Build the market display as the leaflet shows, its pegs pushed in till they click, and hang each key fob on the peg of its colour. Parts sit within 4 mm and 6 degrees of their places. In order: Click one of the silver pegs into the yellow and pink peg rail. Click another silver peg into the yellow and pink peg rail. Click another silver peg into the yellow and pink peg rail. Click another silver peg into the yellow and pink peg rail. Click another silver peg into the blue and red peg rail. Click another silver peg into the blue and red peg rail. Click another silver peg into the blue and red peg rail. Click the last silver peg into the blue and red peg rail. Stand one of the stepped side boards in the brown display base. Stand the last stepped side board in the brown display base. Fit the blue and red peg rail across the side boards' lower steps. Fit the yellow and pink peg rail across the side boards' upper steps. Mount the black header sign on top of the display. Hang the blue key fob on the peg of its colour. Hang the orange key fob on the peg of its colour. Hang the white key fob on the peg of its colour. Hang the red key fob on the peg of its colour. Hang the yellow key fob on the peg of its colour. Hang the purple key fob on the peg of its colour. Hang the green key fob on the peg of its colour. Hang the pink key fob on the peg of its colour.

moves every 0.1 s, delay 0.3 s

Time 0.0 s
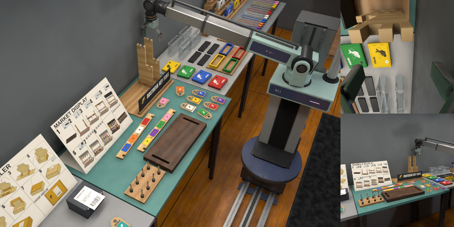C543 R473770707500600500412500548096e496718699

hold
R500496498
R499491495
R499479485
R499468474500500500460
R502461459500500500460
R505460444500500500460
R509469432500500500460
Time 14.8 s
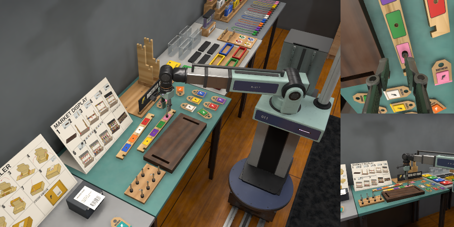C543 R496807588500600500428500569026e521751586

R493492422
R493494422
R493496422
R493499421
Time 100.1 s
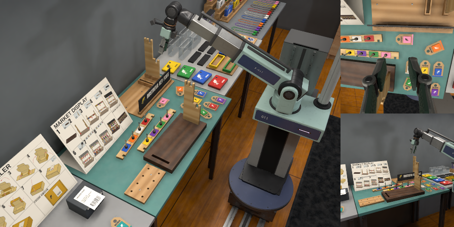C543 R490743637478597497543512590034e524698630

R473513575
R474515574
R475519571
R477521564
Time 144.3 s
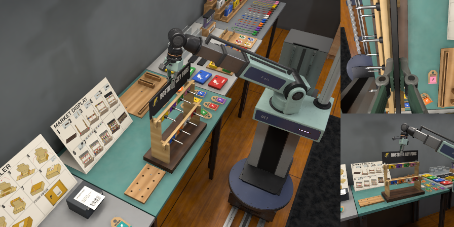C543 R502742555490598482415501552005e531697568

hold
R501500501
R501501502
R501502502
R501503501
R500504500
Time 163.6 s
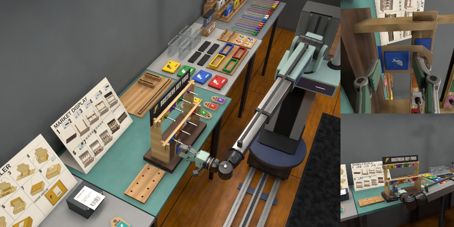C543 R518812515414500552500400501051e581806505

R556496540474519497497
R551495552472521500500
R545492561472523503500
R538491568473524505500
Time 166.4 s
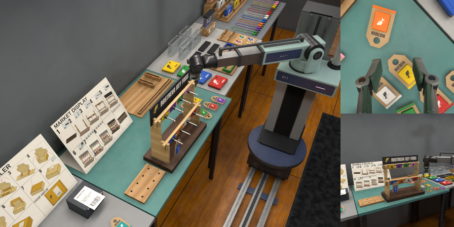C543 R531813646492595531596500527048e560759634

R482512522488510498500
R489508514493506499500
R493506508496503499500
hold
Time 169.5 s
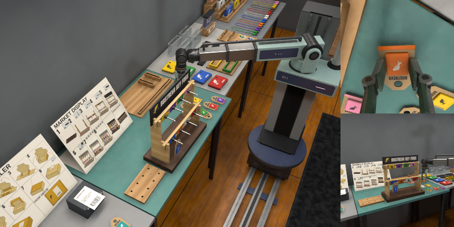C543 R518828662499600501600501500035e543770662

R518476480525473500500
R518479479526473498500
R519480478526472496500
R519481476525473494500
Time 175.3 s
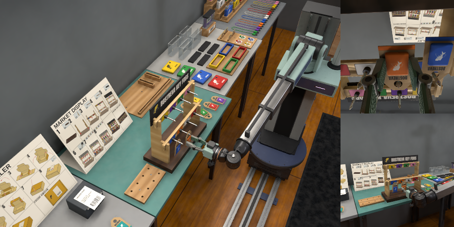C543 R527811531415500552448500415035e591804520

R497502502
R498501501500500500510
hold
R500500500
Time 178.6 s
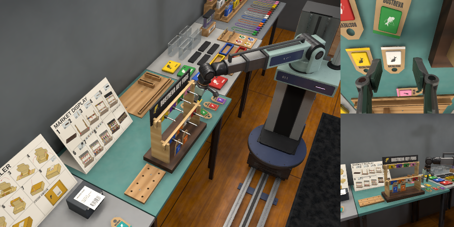C543 R538816614486599508450500414048e570760618

hold
R498502502
hold
hold
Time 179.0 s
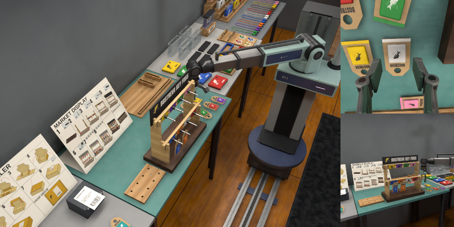C543 R532821619499600500448500414048e556763626

hold
R500505499
R500510499
R500518499
R500523500
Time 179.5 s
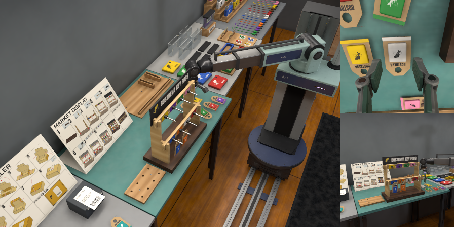C543 R531821620500600500448500414048e556763626

R500523500
R500520500
R500514500
R500509500
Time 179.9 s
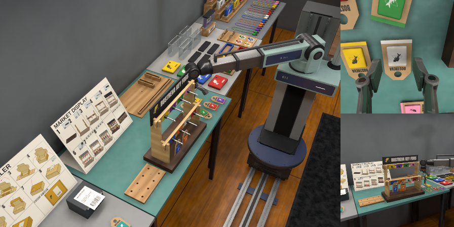C543 R531825619500600500448500414048e556767626

R500505500
hold
hold
R500500500500500500480
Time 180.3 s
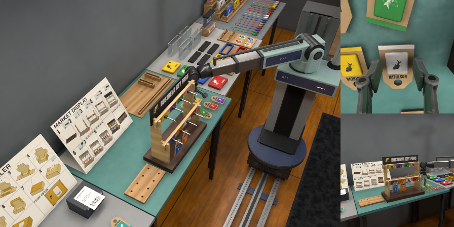C543 R531831619500600500448500414048e556772626

hold
hold
hold
hold
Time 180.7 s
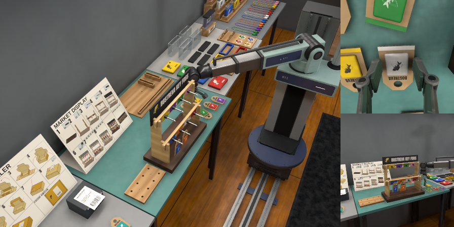C543 R531831619500600500448500414048e556772626

hold
hold
R500500500500500500504
hold
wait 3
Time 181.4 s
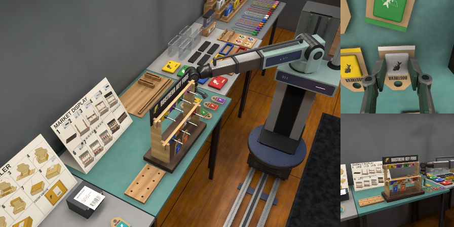C543 R531831619500600500448500414035e556772626

hold
R500495500
R501488500
R504478497502500503500
R510471494505500508500
R517469488510500515500
R525472482514500521500
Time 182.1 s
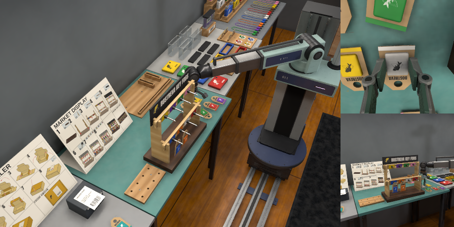C543 R531830619500600500448500414035e556771626

R531477476518500526500
R535480471519501529500
R538483465520500530500
R539485459520500531500
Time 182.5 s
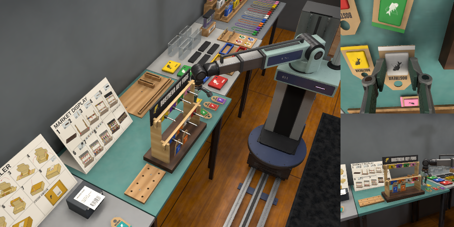C543 R536821617488599508448501415035e566764620

R540487450520500531500
R538490443519500531500
R534493436519499530500
R528496432518499529500
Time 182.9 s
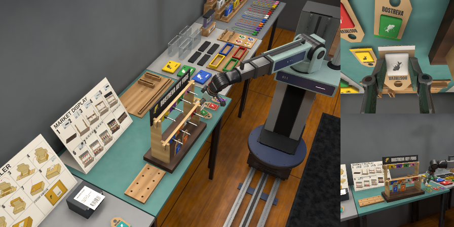C543 R547816607459587529447503415035e592765603

R520498427518499528500
R513500425517499527500
R504501423516499525500
R495502424515499525500
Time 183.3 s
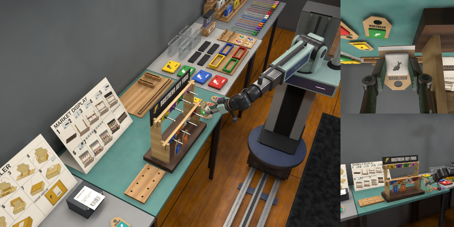C543 R558813588434561544446503416035e613775580

R482501427514498524500
R470499433513498523500
R461496445511498520500
R458494459508498517500
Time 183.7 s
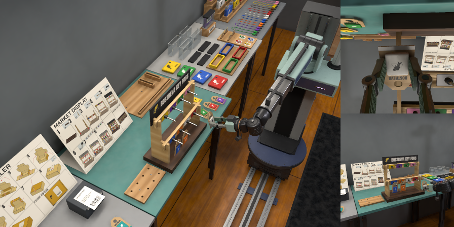C543 R561813565421532552446503416035e620789555

R463494475505498512500
R470495487
R480497495501499504500
R488498499
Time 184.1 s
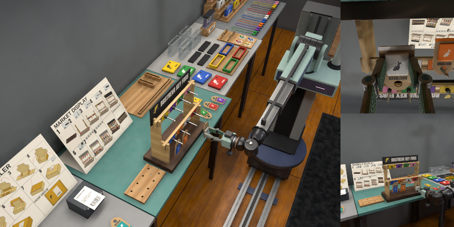C543 R550813546415506553447501415035e612802536

R494499500
hold
R499500500
hold
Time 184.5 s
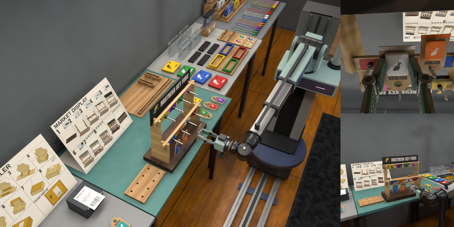C543 R542811543414500552448500414035e605805533

hold
R498500501
R496500503500500499500
R492500505
R489499507
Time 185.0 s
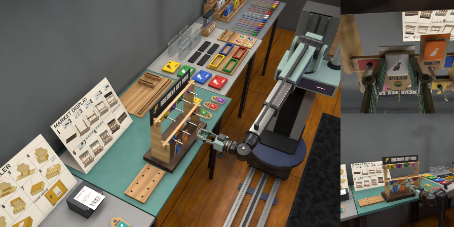C543 R542811543414499552448500414035e605805533

R486499508
R484499509
R484500509
R486502508
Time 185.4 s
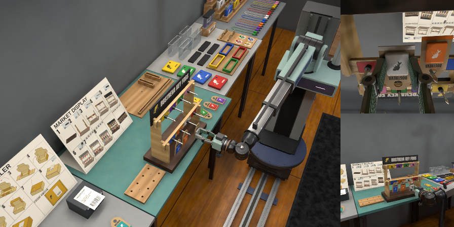C543 R539811544414500552448500414035e603804534

R490502506
R494503504
hold
R498501501500500500510
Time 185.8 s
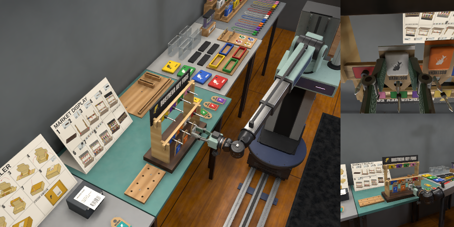C543 R535811547414500552448500414035e599804536

hold
hold
hold
hold
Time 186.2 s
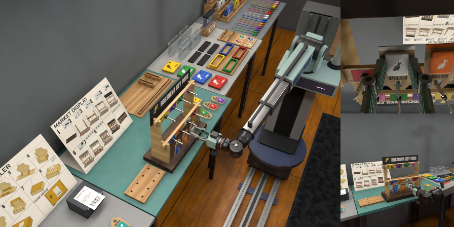C543 R534812548414500552448500414035e597805537

hold
hold
hold
hold
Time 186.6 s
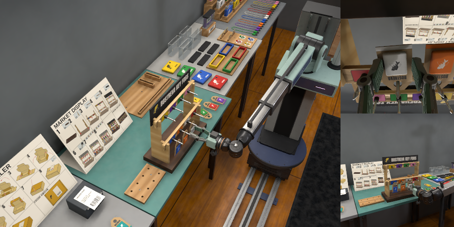C543 R533812548414500552448500414045e597805537

hold
hold
R506500497
R513500493
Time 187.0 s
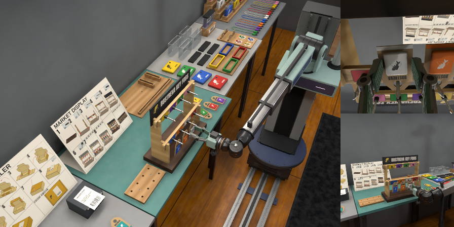C543 R533812548414500552448500414045e597805537

R524500488499500498500
R533500487497500494500
R538498497493500486500
R540495513488500478503
R538492535485500473500
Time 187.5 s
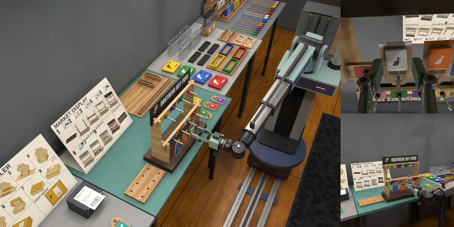C543 R538812546414501552448500414045e600805536

R536490553483500470500
R530489566483500471500
R526489572484499472500
R521492576484499473500
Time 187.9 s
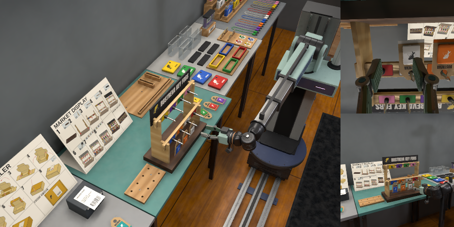C543 R550810550417526550448501414048e610793539

R519495577484499473500
R517499578484500472500
R515503578483500471500
R514509576483500470500
